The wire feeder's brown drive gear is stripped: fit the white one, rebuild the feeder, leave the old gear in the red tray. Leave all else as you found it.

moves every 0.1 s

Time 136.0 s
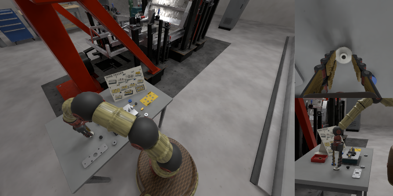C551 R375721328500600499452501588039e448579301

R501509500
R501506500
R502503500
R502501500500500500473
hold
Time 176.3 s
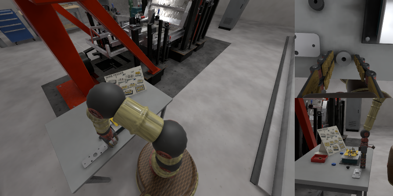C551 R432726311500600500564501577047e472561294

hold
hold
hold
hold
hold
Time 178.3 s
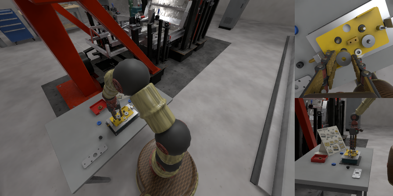C551 R438696356500600498593500537037e491550306

R502508501
hold
hold
hold
R501499501
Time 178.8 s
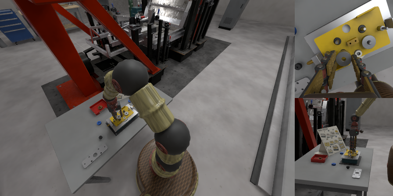C551 R438698356500600499593500537037e490551308

hold
hold
R501498500
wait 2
R501500500
R501501499501500500500
R501503499
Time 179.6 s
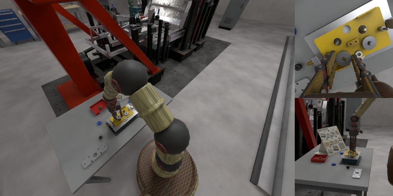C551 R438698356500600499593500537037e489551308

R502503499
R502504499
R501504500
R501504500
R501505500
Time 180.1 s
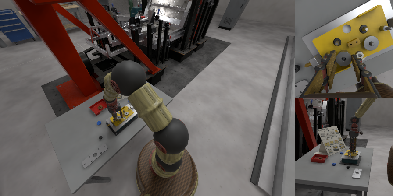C551 R438702356500600500593500537037e488553309

R501506500
R501506500
R501506500
R501506500
R501504500
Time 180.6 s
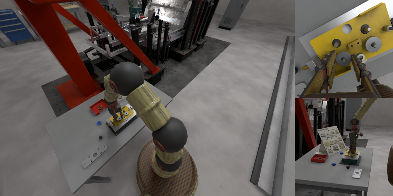C551 R438705356500600500593500537037e486555311

R501502500
hold
hold
R501500500500500501514
R501500500500500501509
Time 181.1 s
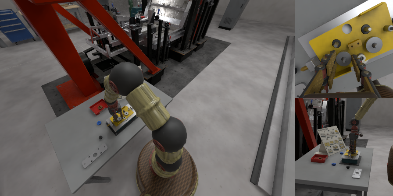C551 R438706356500600500593500537037e485555311

hold
hold
hold
hold
hold
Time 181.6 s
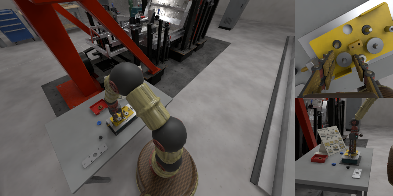C551 R438707356500600500593500537046e486555311

hold
R502493499
R502483500
R502474502500500500510
R503471505
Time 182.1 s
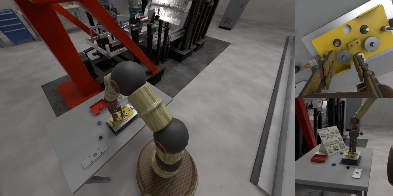C551 R438701356499600500593500537047e489552309

R505475517
R508482535500501500500
R511490551
R513496561500501499500
R514501564500501499500
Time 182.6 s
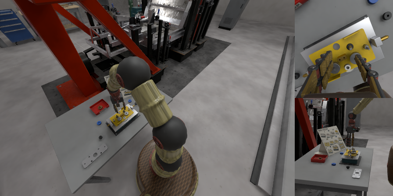C551 R441694376500600500593500536057e491553316

R515504565500502500500
R515509564
R515514563502501500500
R514522560502501500500
R512531556
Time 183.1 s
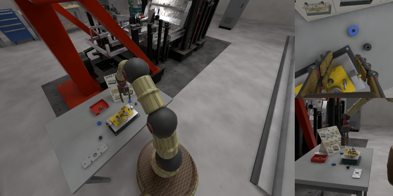C551 R447699405500600499594501534057e490566336

R510537546501501500500
R507540532
R503534517502501500500
R501525506
R500514500502501500500
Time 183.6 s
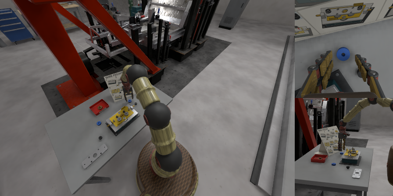C551 R451719422500600499595501533057e488582350

R500505499
hold
hold
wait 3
R500498497
hold
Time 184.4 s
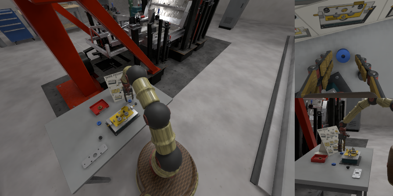C551 R451720423500600500595500532057e488583350

R500498497
hold
hold
R499501500
R499505500
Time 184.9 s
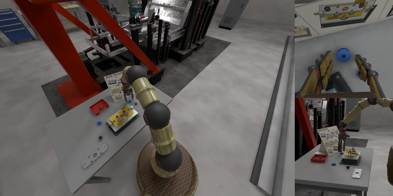C551 R451721423500600500595500532057e488583350

R499508499
R500509499
R500508499
R500506498
R500503498
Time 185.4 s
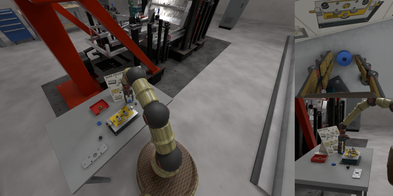C551 R450726423500600500595500532057e487587352

R501501499500500500474
R501500499
hold
hold
hold
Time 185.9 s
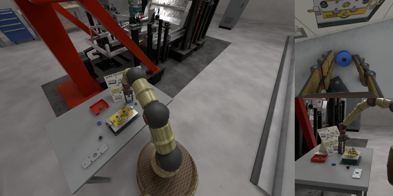C551 R450726423500600500595500532046e487587352

hold
hold
R500498499
hold
R500498499500500500492
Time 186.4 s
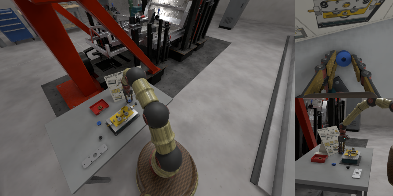C551 R450726423500600500595500532037e487587352

R500496499
R500488499
R500476498
R500460492
R499449484500501500500
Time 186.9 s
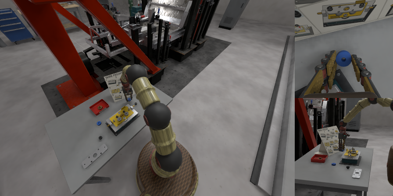C551 R450715421500600500595500532037e488581348

R496445471
R494449458500502499500
R492459447
R491468441499502499500
R491479438
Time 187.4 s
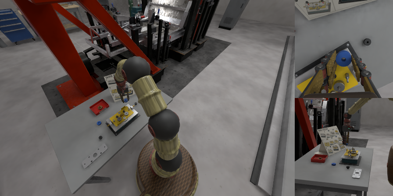C551 R447694398500600501596499529037e491561330

R491488438498502500500
R493499446
R494505458
R497512476
R500514491
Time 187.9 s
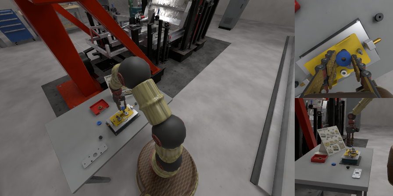C551 R444696378501600500596499528037e491554318

R501509499
hold
R501498499
hold
hold
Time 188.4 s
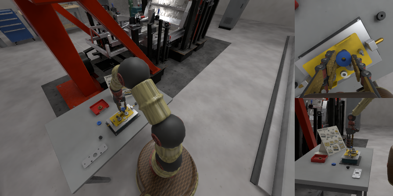C551 R444698377500600500596500528037e491555318

hold
R502499501
hold
hold
hold
R502500499
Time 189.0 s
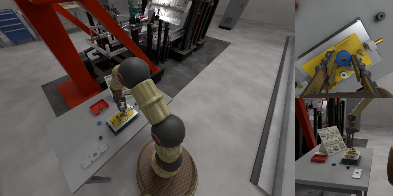C551 R444698377500600500596500528037e491555318

R502501499
R502503499
R501504499
R501505500
R501504500
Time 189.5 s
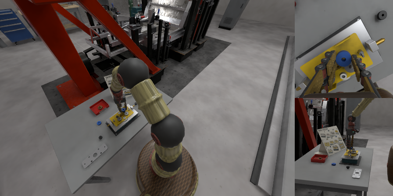C551 R444700377500600500596500528037e490556319

R501504500
R501505500
R501506500
R501507499
R501507499
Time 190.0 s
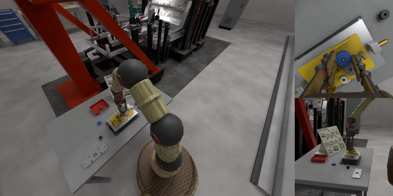C551 R444704377500600500596500528037e489558321

R501506499
R501504500
R502502500
hold
R501499499
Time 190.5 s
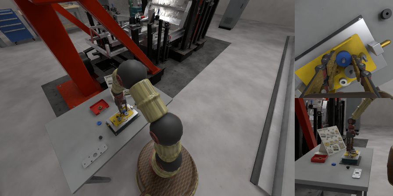C551 R445707377500600500596500528037e488559322

hold
hold
R501499500500500500515
R501499500500500500510
hold
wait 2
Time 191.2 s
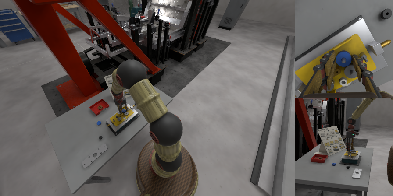C551 R444707377500600500596500528045e488559322

hold
R502496499
R502489499
R501479500500500500509
R499472499
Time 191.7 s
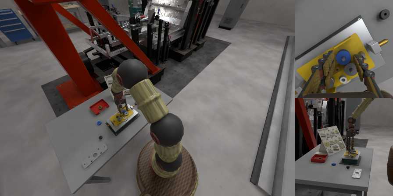C551 R445703377500600500596500528047e489557320

R495471497
R480476492500498500500
R464484486500496500500
R450493481500494500500
R442498479500492500500
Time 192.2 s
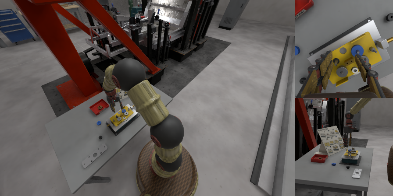C551 R431693372501600500595499532056e485555315

R440503478500492501500
R441507477500492501500
R443513477500492501500
R444518479500492501500
R448528481499492501500
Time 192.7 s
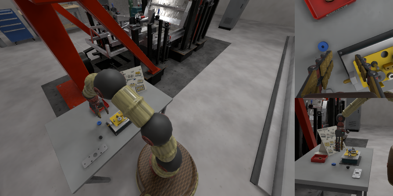C551 R401699361501600501589498546056e468564313

R454535483499492501500
R467539487500492502500
R480537492500492502500
R492529497500494502500
R498519500500496502500
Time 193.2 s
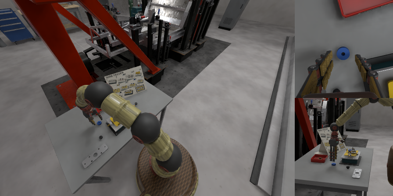C551 R386717355501600500582499557056e455579315

R501509500
hold
hold
hold
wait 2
R502498500
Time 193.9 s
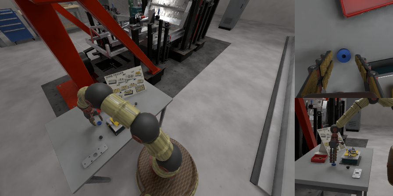C551 R385720355500600500581500558056e454580315

hold
hold
R502498500
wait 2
R501501500
R501505500
R501508499
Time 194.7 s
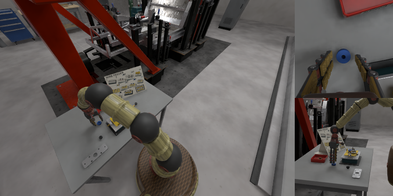C551 R385722355500600500581500558056e453581316

R501509500
R502508500500500500500
R502506500
R501503500
R501501500500500500474
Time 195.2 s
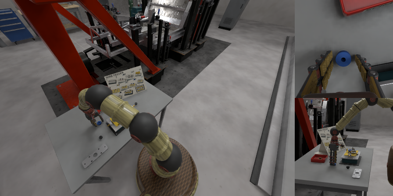C551 R385726355500600500581500558056e452584316

hold
hold
hold
hold
hold
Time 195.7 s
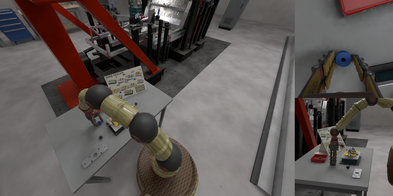C551 R385726355500600500581500558043e452584316

hold
hold
hold
R501498499500500500491
R501496499
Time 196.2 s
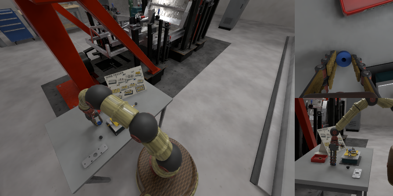C551 R385726355501600500581500558037e452584316

R502488500
R503476500
R508460501500497500500
R516449502500494500500
R529445505500491500500
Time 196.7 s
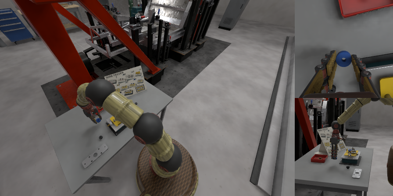C551 R389709356500600500578500563037e458574314

R542449507499489499500
R553459509499488499500
R560469511500488499500
R564480511500488499500
R563487511500489499500
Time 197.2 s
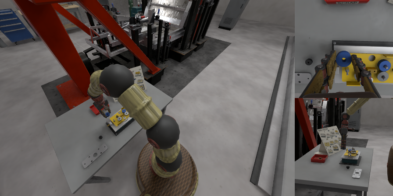C551 R416693361499600500563501578037e478557310

R555498509500491498500
R543506507500493498500
R525512504
R510514502500498499500
R503510500
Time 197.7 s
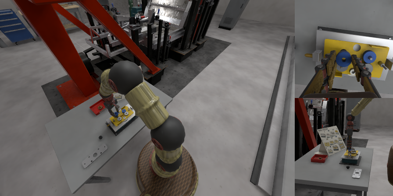C551 R430698363501600500556500583037e485554312

hold
hold
hold
hold
hold
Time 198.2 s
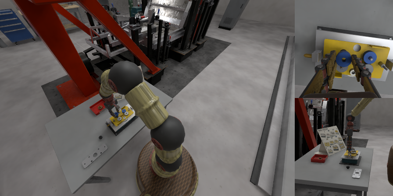C551 R431698363501600500556500583037e485555312

R501500500
R501502499500500501500
R501504499
R502505499
R502505500
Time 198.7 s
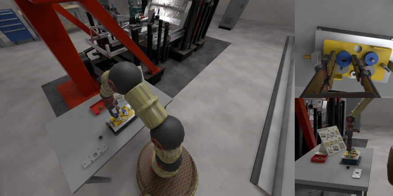C551 R431700363500600500556500583037e484555313

R501505500
R501505500
R502506499
R502506500
R501506500
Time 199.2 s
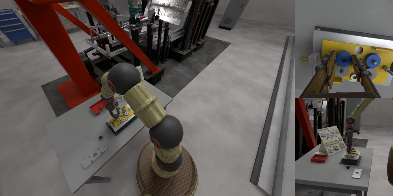C551 R431704363500600500556500583037e483557314

R501506500
R501506500
R501504500
R501502500
hold
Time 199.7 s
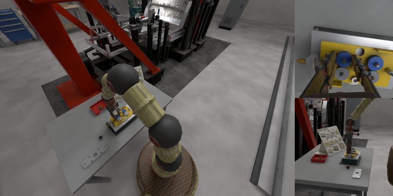C551 R430707363500600500556500583037e482559315

hold
R502499500500500500514
R502499500500500500509
hold
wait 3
R501497499
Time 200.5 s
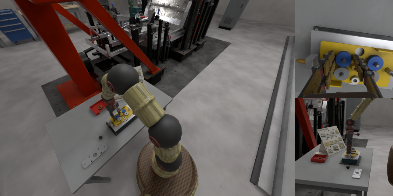C551 R431707363500600500556500583046e482559315

R501489499
R501479499500500500530
R501470499
R499467494500498501500
R493475479499491500500
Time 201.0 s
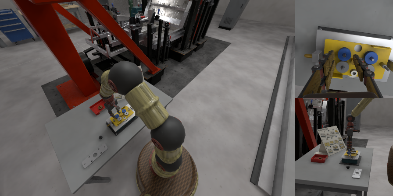C551 R431698363500600500556500583046e486554311

R485485463499484500500
R479496450500478500500
R476503443500474500500
R475509440500472500500
R476513441499472500500
